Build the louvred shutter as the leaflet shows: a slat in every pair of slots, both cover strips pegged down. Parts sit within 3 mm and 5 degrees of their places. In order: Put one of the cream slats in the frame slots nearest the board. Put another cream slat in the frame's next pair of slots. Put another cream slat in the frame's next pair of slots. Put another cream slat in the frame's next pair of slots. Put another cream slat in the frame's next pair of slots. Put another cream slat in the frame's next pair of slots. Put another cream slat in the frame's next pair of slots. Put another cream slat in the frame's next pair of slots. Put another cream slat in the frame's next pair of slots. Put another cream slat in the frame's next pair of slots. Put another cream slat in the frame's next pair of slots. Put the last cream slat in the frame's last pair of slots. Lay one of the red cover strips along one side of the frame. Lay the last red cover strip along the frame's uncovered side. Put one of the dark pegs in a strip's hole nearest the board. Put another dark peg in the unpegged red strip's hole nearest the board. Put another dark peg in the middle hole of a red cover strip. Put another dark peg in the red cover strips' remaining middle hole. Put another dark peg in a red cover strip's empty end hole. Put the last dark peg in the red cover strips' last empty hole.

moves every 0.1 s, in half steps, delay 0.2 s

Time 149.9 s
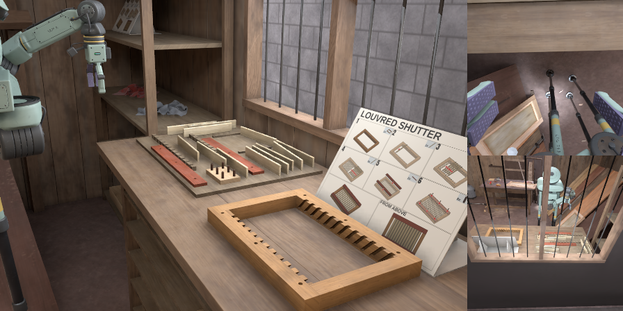C519 R394571618500600500543500410120e315552616

hold
B503499500
B512496501
B525491502
B538487502
B548483503
B555481503
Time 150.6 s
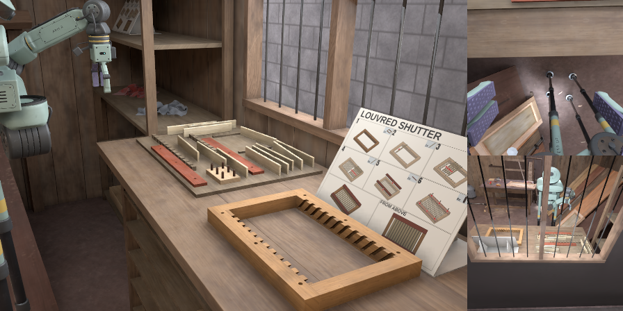C519 R403570619500600500544500410120e323552618

B559479504
B562478504
B563478504
B559480503
B553482503
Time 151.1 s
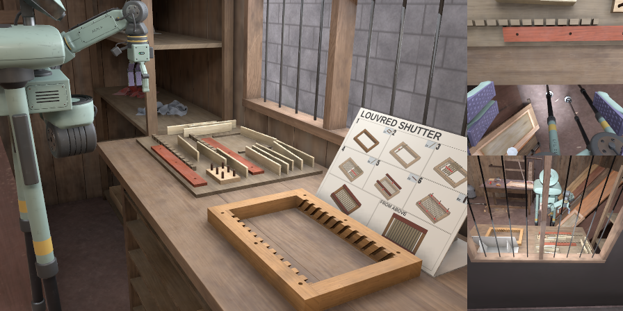C519 R435571624500600500545500411120e355552622

B544485503
B535488502
B523492502
B510496501
hold
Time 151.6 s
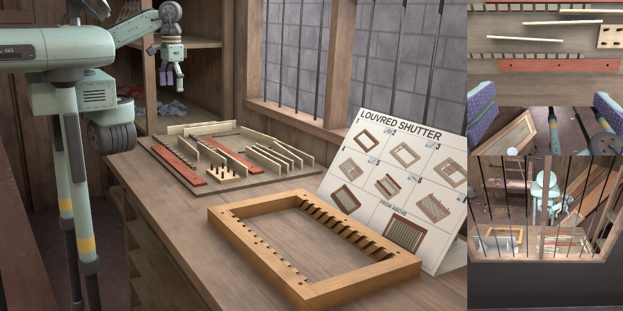C519 R457571628500600500546500411120e377551625

hold
hold
hold
hold
hold
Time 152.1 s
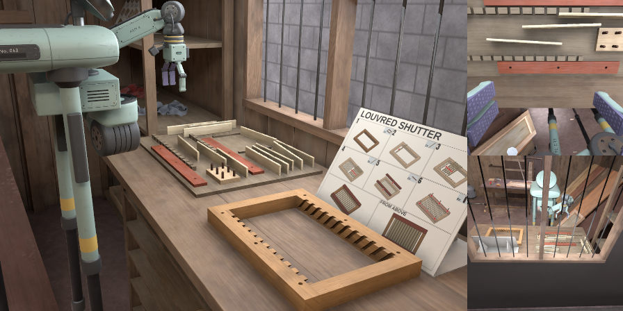C519 R457571628500600500546500411120e377552625

R499506515500500500460
R499512531500500500460e497508503
R496522556500500500460e494508501
R493530577500500500460e493504497
R492540602500500500460e497516507
R492546619502500500460e504510507
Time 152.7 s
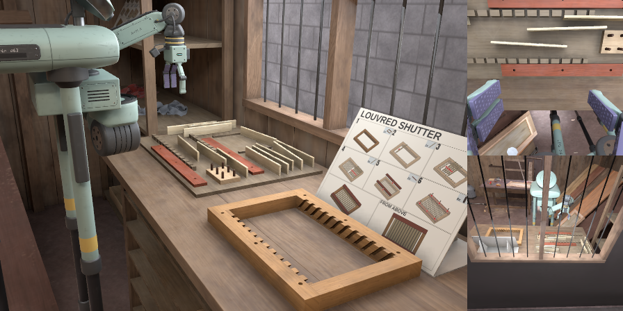C519 R456574636500600500546500411102e376553625

R490550627502500500460e508506508
R490550627502500500460e516512517
R490550629502500500460e525526529
R491552631502498500462e532532534
R490550629e538530532
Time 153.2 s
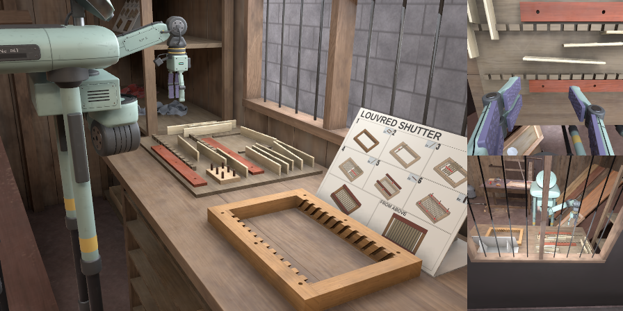C519 R454586667500600499546499411056e380557630

R490552629e547530534
R490554627e555530535
R491556621e559530532
R493554604
R494552583
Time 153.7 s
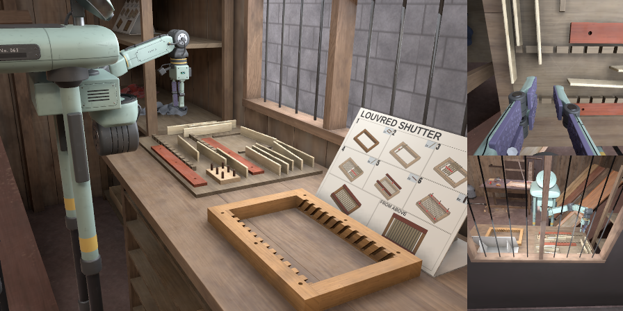C519 R451599700500600498546498411023e394565639

R496548554
R498538529504500501500
R500520510
R501506504
hold
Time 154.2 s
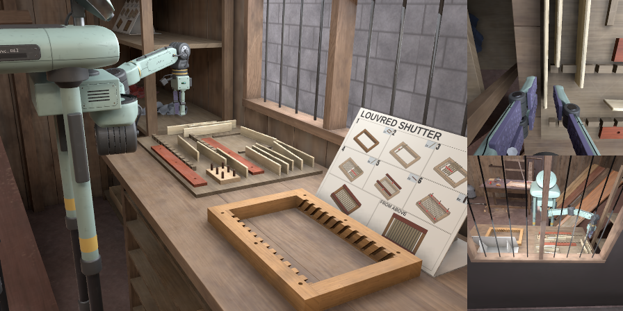C519 R450611715500600499546499411023e401571643

hold
R504512499
R506528499
R510550498e490518500
R510560498
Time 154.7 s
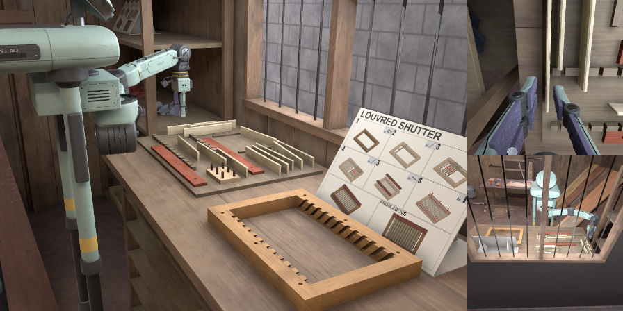C519 R451614715500600500546500411023e401572643

R506554499
R502542500
R500522500
hold
hold
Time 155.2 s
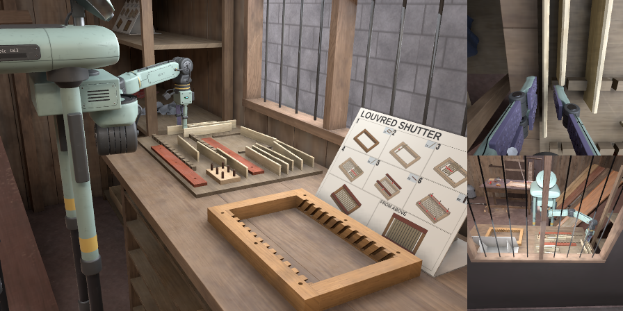C519 R452625715500600500546500411022e399578644

R500500500500500500477
hold
hold
hold
hold
hold
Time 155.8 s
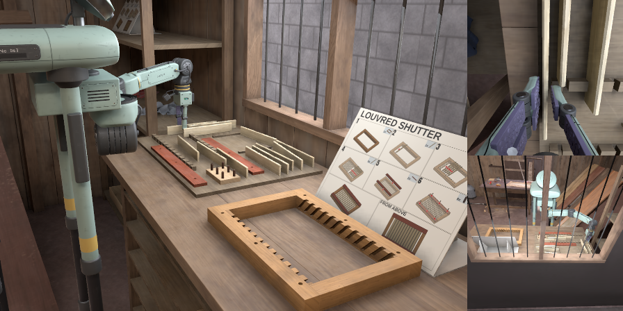C519 R452625715500600500546500411008e399578644

hold
hold
R500484500
R500464500
R502436498
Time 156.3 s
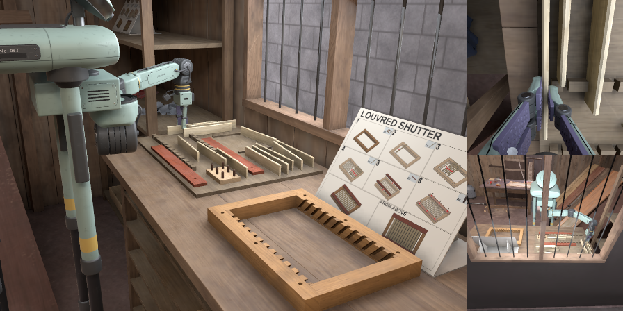C519 R452625715500600500546500411006e399577644

R506420488e508458492
R519426448505500503500e478456483
R533446409507500505500e452464476
R541474382510500506500e443476474
R544492371507500505500e452480476
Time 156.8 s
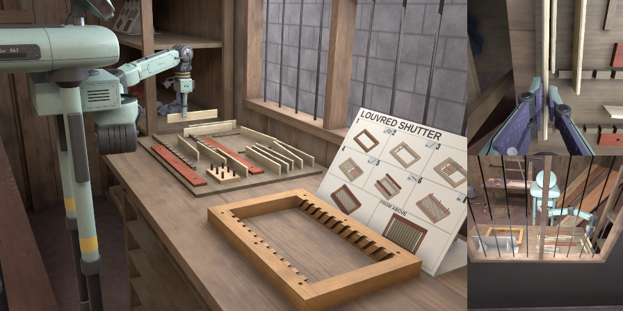C519 R455609708498600503546503411006e395568640

R544504369508500506500e467484481
R546502367508500506500e482480486
R546502369507500505500e496478491
R547502366507500505500e507474494
R547504366508500506500e522470497
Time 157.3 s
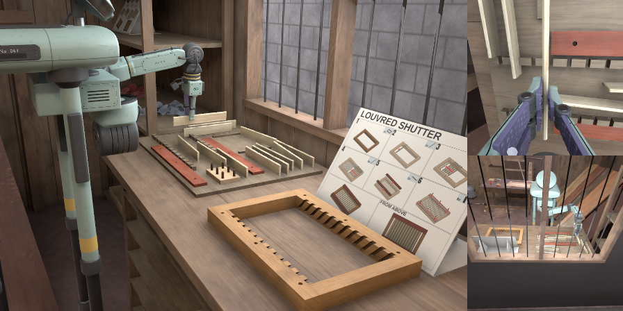C519 R466607675493599513546514412006e387562636

R546504370508500506500e537466500
R548504368508500506500e550462503
R548502368508498506500e565478514
R546502369510498506500e583492520
R548504368510500506500e597480513
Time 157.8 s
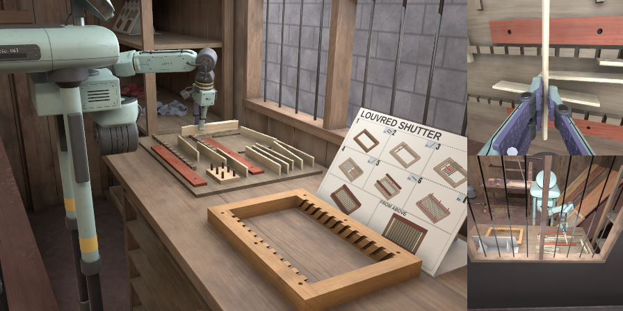C519 R478608641487597522545525414006e398554636

R547502366510500506500e610458497
R548502368508500506500e624470496
R546502369507500505500e637486491
R547504366508500506500e655500485
R546504370510500506500e656498466
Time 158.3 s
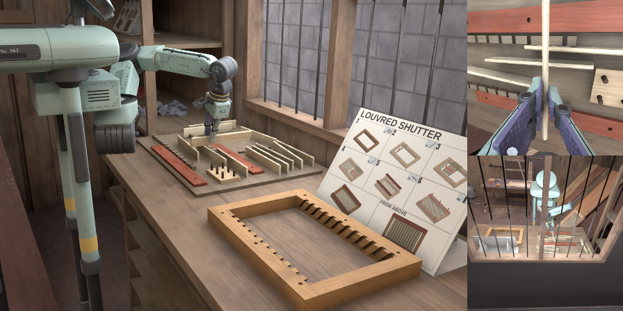C519 R490608607482593531544535417006e428548636

R548502368510500506500e653484443
R546502369510500506500e653500432
R546502367508500506500e648510419
R546504369508500506500e636506401
R546502370509500504500
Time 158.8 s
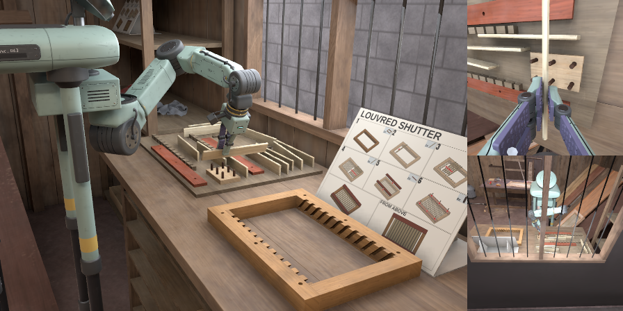C519 R502609573476589539541546421006e469547621

R546502369509500504500
R548502368509500504500
R548502368509500504500e582514364
R546502369509500504500e561504355
R544506371510500506500e540492343
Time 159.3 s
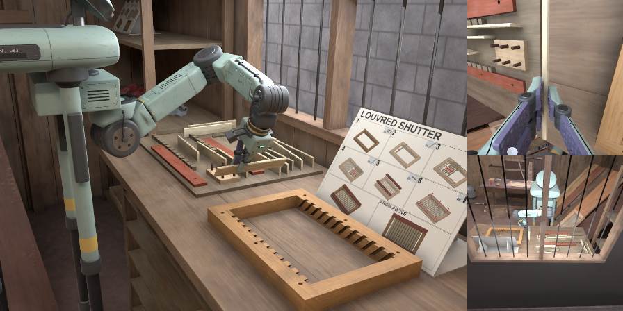C519 R514609540471583547539555426006e495549589

R545508375509500504500e520488337
R543516390507500503500e508496353
R535524410504502501500e501506377
R523532446502502502500e503514423
R512532473
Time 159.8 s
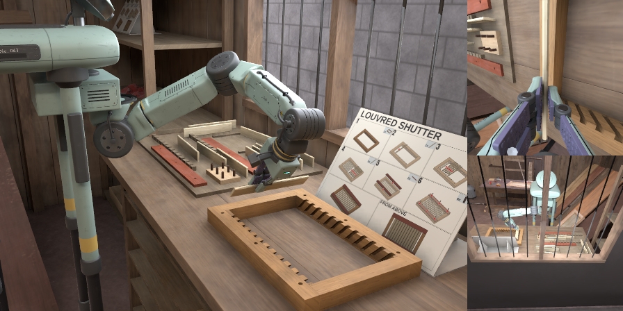C519 R524612508466577554536564432006e501549550

R506520492
R502508500500500498500
hold
hold
R499506506
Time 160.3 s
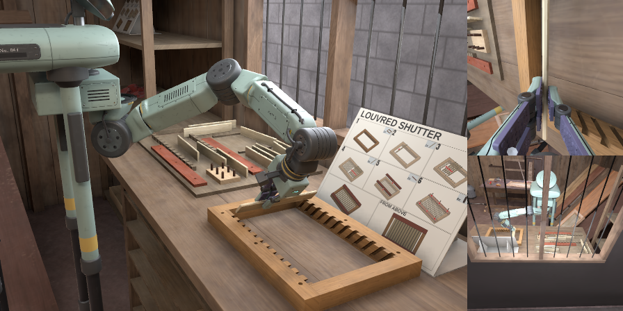C519 R526617503467576555535564432006e502551545

R494512512498498502500
R494514512
R496512511498498502500
R498510511
R498510511500500498500
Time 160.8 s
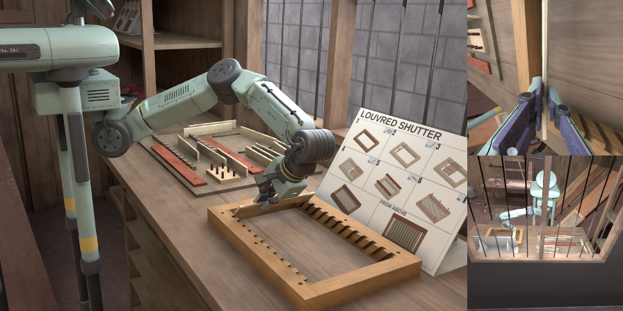C519 R526619504466577554535564432006e503552548

R496512509503502495500
R492516512503506495500
R488528519503506495500
R485536526503504495500
R487534525e509518531
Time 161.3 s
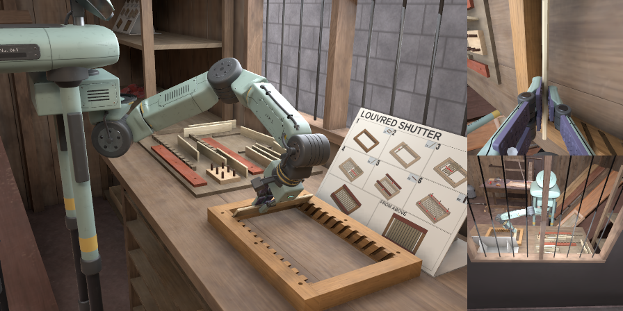C519 R524623507469577556535564432006e503551550

R490526521
R494516512
hold
hold
R500500500500500500510
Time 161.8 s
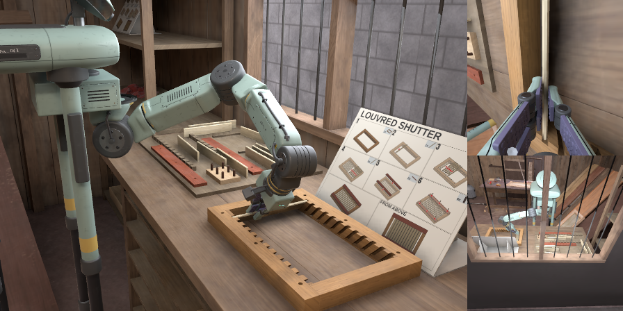C519 R521629512471576557535564432006e504554555

R500500500500500500508
hold
R500500500
hold
hold
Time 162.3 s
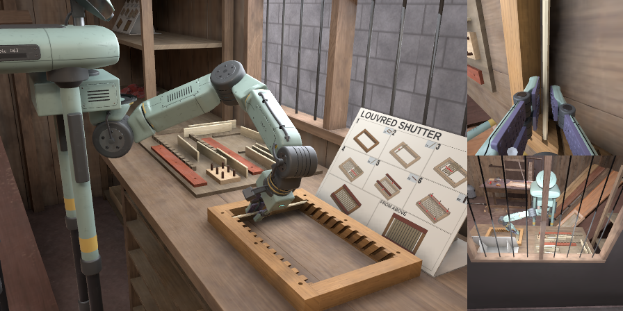C519 R522629512471576557535565432014e504554555

R505490493
R510476481
R517454467
R519440467498500498500
R511434504495500497500
R498440556493500495509
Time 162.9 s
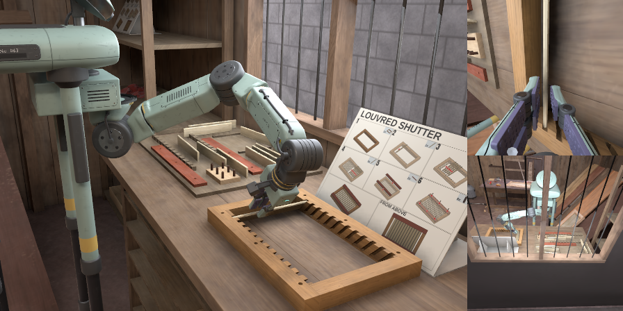C519 R525621507471577557535564432014e504553551

R485464598491498496500e480468617
R476484620488498494500e478490647
R472496629488498494500e468502655
R470498630491498496500e456508649
R470498628491498496500
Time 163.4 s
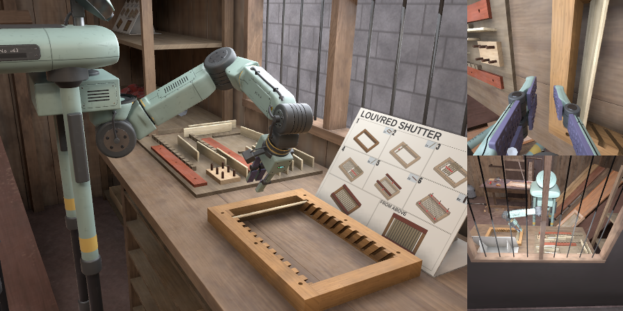C519 R521613531475583549539555426023e497547580

R471498632491498496500
R470498630491500496500
R470498630491500496500e401498613
R470498628489498496500e392502602
R470498630489498496500
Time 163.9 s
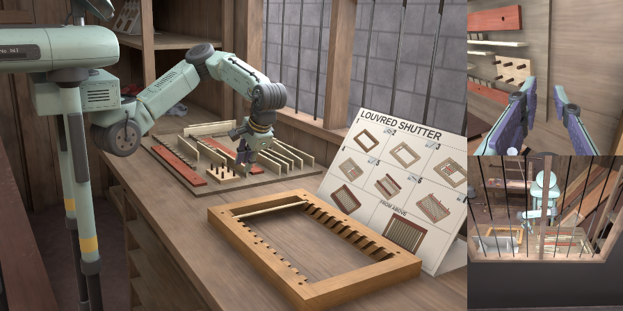C519 R513612564479589541542546422023e477546614

R470498630490500494500
R470498628490500494500
R470498630491498496500e380526560
R471498632491498496500e382528547
R472498627491498496500e386514530
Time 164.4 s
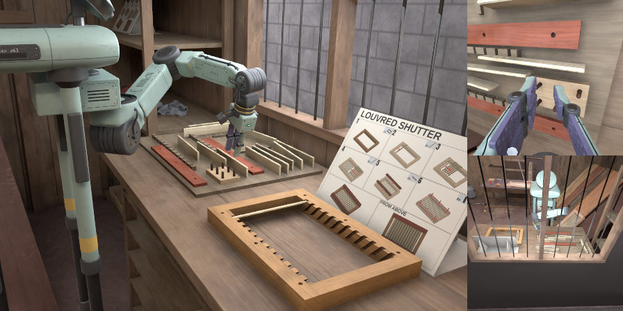C519 R505611598483593532545536418023e445552635

R470498628490500494500e390520523
R470496628490500494500e404528518
R470496630490498494500e415534513
R472498629490498494500e428532508
R470498630492500494500e440530506
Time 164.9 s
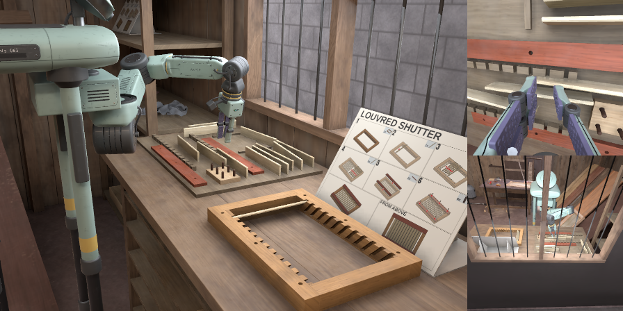C519 R497611631488597522547525416023e418559642

R470498630493500495500e454528504
R470498630491500496500e466526504
R472498629490498494500e478522503
R474498629490498494500e491520504
R472498631492498494500e503518505
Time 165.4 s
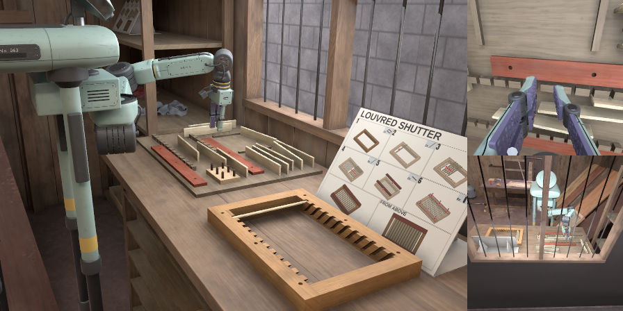C519 R490610665492599512549514414023e407566643

R474498627492500494500e516514507
R472500627492500494500e528514508
R475502623492500494500e547508510
R478512610493500495500
R485518587495500497500
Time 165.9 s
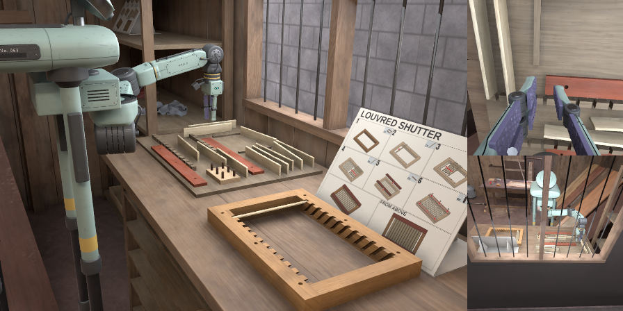C519 R481610698498600503550503413023e412571645

R492526555
R497526531502498500500
R503518512
R505506503502500500500
R504500499
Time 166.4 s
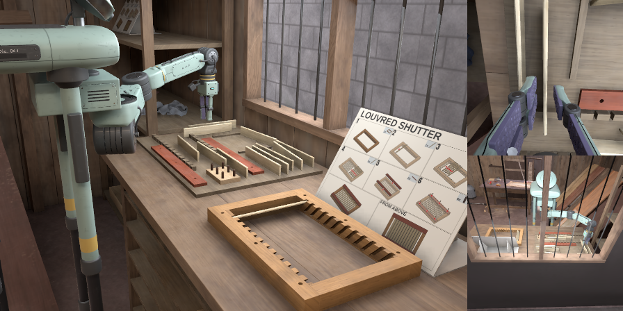C519 R478615712500600500551500414023e420574646

hold
R500502500
R500510500
R502520498
R502532498
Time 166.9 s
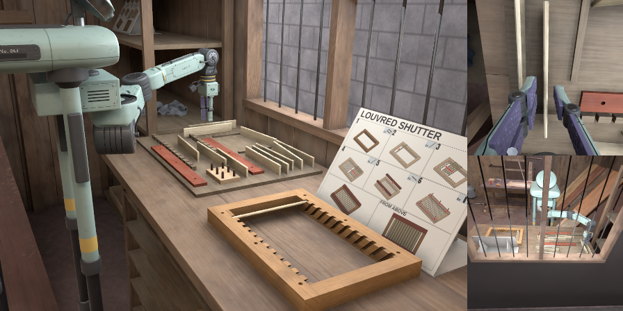C519 R479616712500600500550500414023e420575646

R500540500
R500538500
R502528500e494508501
R502514500
hold
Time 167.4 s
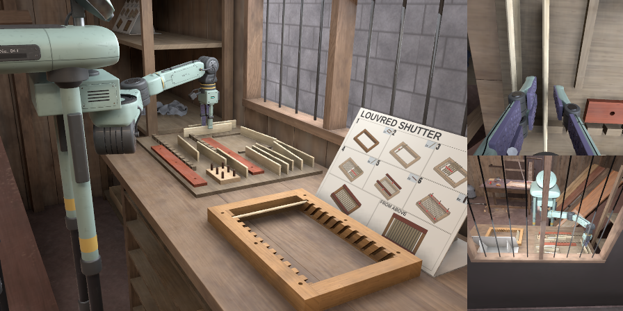C519 R479624712500600500550500414023e418579647

hold
R500500500500500500477
hold
hold
hold
hold
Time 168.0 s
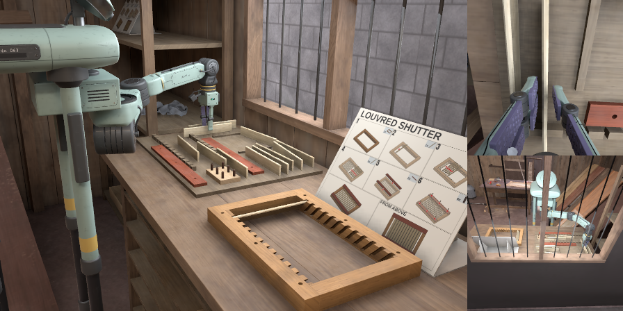C519 R479625712500600500550500414013e418579647

hold
hold
hold
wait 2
R500490500
R500476500
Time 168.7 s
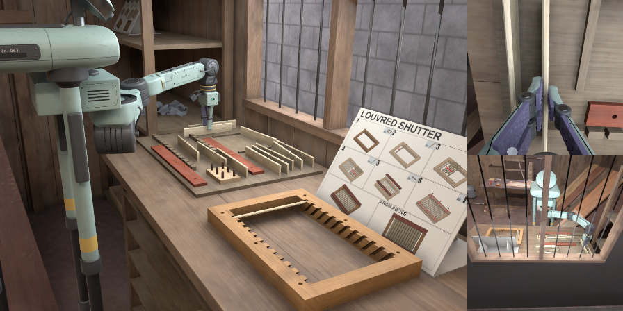C519 R479625712500600500550500414006e418579647

R500456500
R500442498
R500436500
R500440500
R500452500
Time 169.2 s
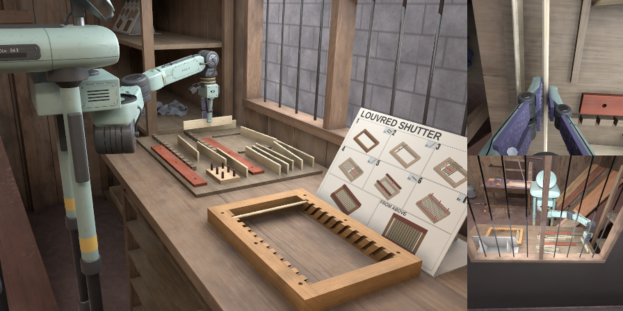C519 R479614712500600500550500414006e420574646

R500466500
R500482500
hold
hold
hold
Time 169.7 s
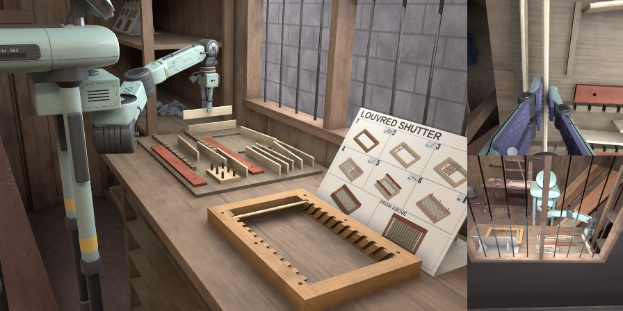C519 R479606711500600500550500414006e423570645

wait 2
R498500500e500494500
Re500494500
hold
R500500500
hold
B499500500
B496496500
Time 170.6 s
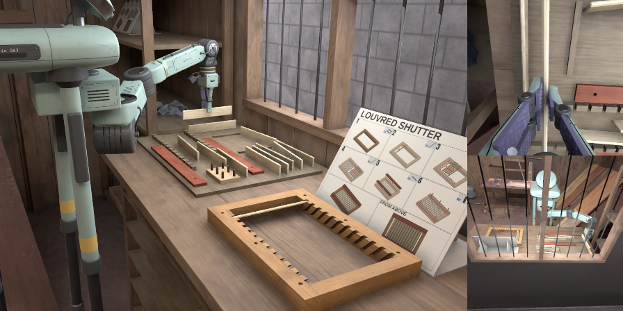C519 R479606712500600500550500414006e423569645

B490490500
B482482501
B475475501
B470468501
B465464501
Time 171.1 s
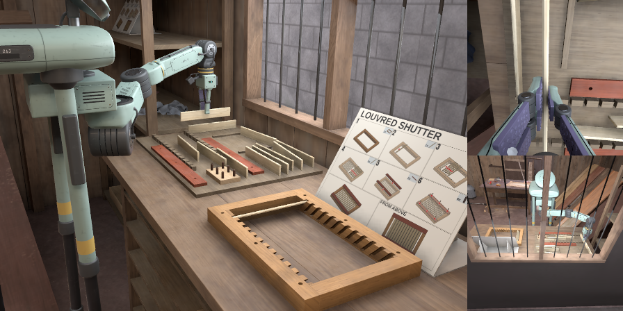C519 R476606703500600500551500414006e420569636

B462461501
B460460502
B461459502
B461459502
B464463501
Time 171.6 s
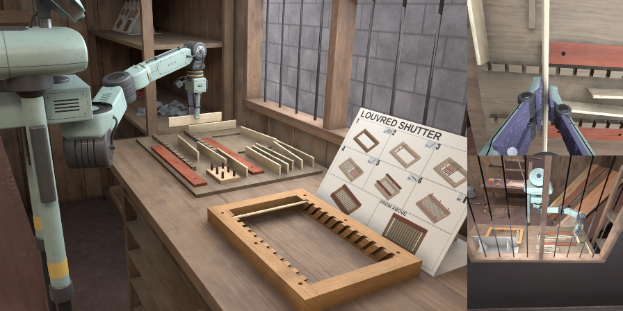C519 R466607677500600500551500414006e411569610

B468467501
B474473501
B480480501
B487487500
hold
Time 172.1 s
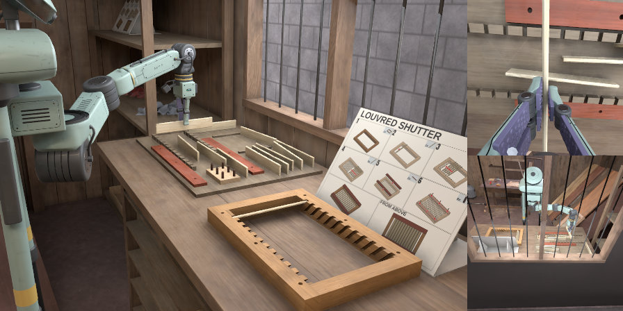C519 R460606655500600501551501414006e404569588

hold
hold
hold
hold
hold
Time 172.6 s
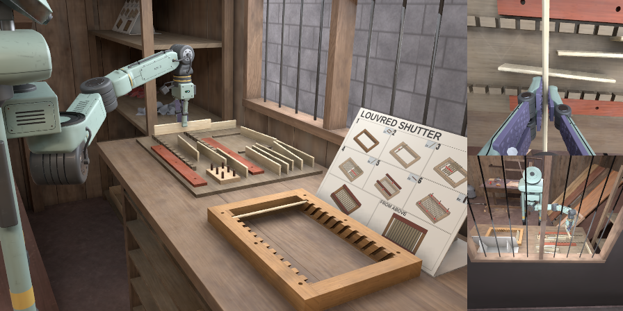C519 R459606654500600500551500414006e404569587

hold
hold
R507500486
R514500472502500502500
R526502451505500505500
R536502432507500505500
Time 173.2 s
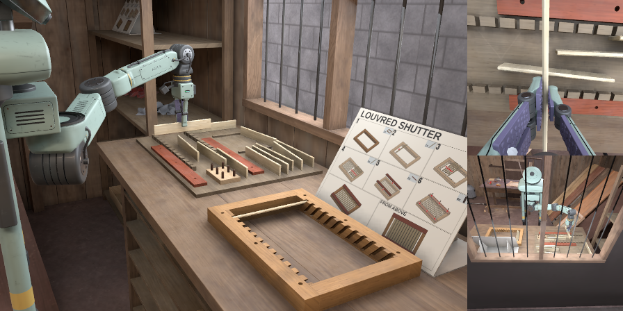C519 R460606652500600501551501414006e402570587

R547502411510502506500e472494496
R556502395510502508500e487484495
R560502386510500508500e501482496
R563502381510500508500e516484496
R560502386510500508500e530484497
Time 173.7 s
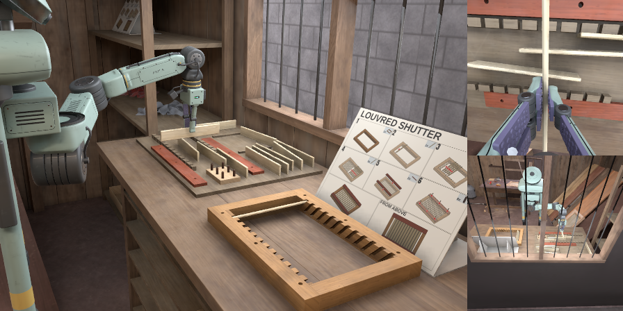C519 R471607631494599510550512414006e396567586

R562502385510502510500e544482496
R562502385512502509500e554478494
R564504383512500508500e566478491
R560502386510500508500e573476487
R562502383510502508500
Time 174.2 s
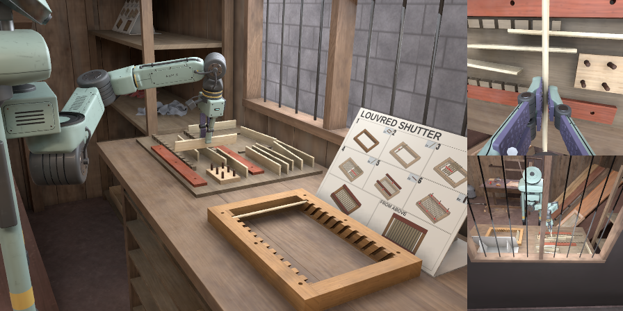C519 R487608601487597522548526416006e408562584

R562502383512502508500
R562504383512500509500e602480469
R562502385512500509500
R562500383512502508500
R561502381512502508500e610492444
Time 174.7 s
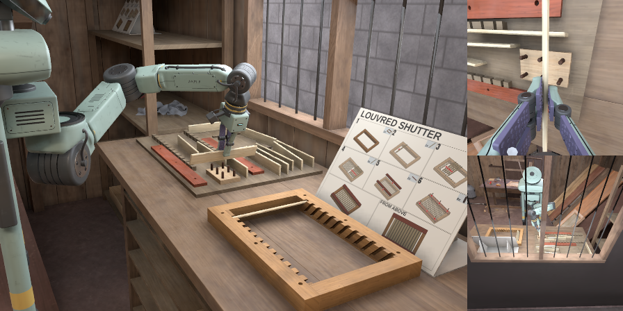C519 R503608571479592532545538420006e433557578

R562504383512502508500e610494434
R560502386512500508500e604490423
R560502386512502508500e598482408
R560502386512502508500e593476393
R560502386513502505500e586476380
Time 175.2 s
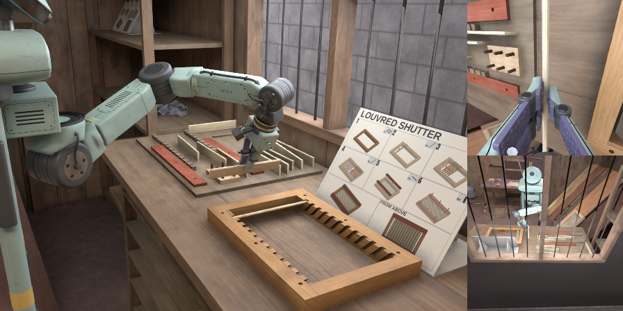C519 R519609541473586542541550424006e461554559

R561504388513502505500e577482372
R557508391512502506500e568490366
R550518405509502504500e554502379
R540526425507502503500e541514402
R525532455505502503500e527520440
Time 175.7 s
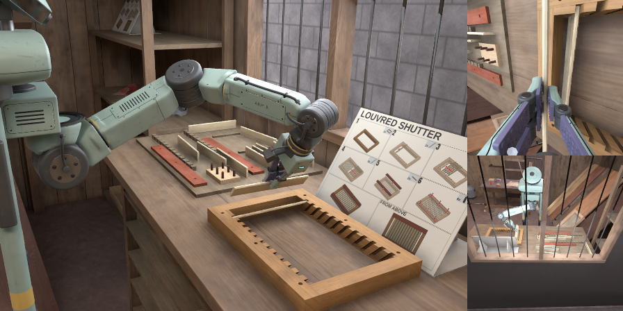C519 R534610511467579552537562430006e481551526

R512532479
R505520495
hold
R500500500
hold
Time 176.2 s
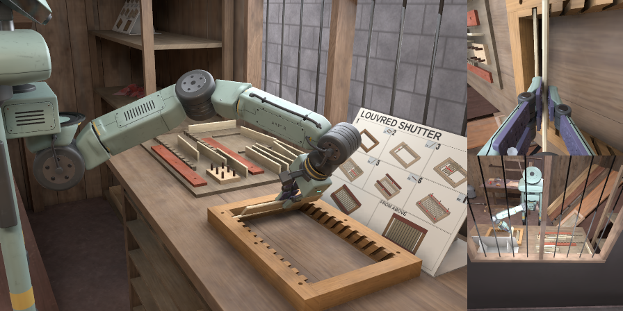C519 R539617503467576555535564432006e485555517

hold
R497500497500500498500
R496504491502502498500
R495508497500500500500
R495514507
R495516513498498502500
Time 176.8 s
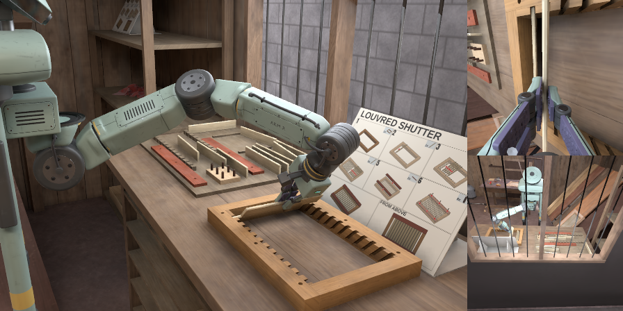C519 R539617501468577556535564432006e485555518

R494514512
R498512509
R500510508500500498500
R498512511501502496500
R492514512503506495500
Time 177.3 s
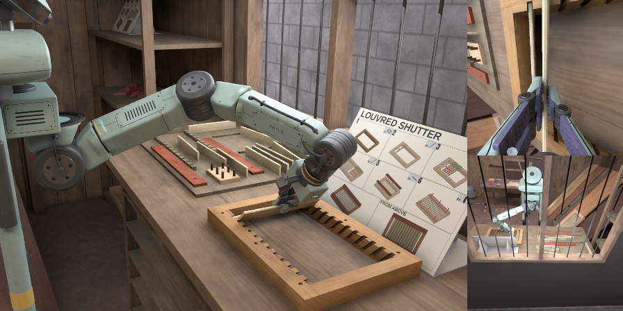C519 R538621504467577555535564432006e485556520

R488524517503506495500
R484532522501504496500e489492523
R487532523
R488526519
R492516512500500500500
